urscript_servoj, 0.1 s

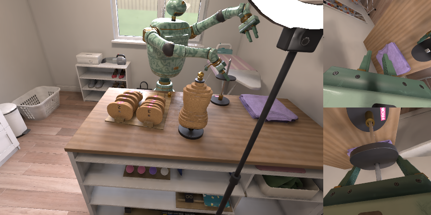R joints 90 15 -91 77 84 -52 35, 626 47 1010, 46 50 -73, -73 68 0, 100. L joints 129 12 -115 53 127 -62 138, 716 85 1285, 68 -24 -69, -71 5 -71, 30. Torso joints 342. Base. Camera 1213 -1054 1443, -64 55 -53, 62 78 5
servoj([1.5771, 0.2665, -1.5928, 1.3446, 1.4664, -0.9138, 0.6133]) # right
rq_move(24) # right
servoj([2.2561, 0.2141, -2.0003, 0.9218, 2.2232, -1.0807, 2.4054]) # left
rq_move(185) # left
set_torso([0.342])
set_base([0.000, 0.000, 0.0000])

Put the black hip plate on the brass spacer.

servoj([1.4854, 0.2487, -1.6263, 1.2933, 1.3552, -0.8080, 0.6011]) # right
rq_move(52) # right
servoj([2.2554, 0.2142, -1.9996, 0.9202, 2.2243, -1.0815, 2.4040]) # left
